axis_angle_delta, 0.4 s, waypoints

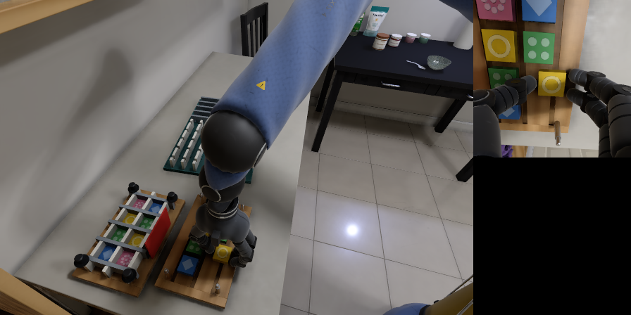R 386 -820 41, 0 -1 -100, -37 93 0, 43, tips 0 -33 176, 15 32 178, -15 33 178. Base. Camera 598 -643 623, -58 -41 -70, -60 80 3

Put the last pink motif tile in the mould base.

position: -0.1 0.1 0.2; rotation: -0.96 -0.24 0.11 3.8; gripper: 4.4; thumb: 0.0 0.0 0.0; index: 0.0 0.1 0.0; middle: 0.0 0.0 0.0
base: 0.0 0.0 0.0
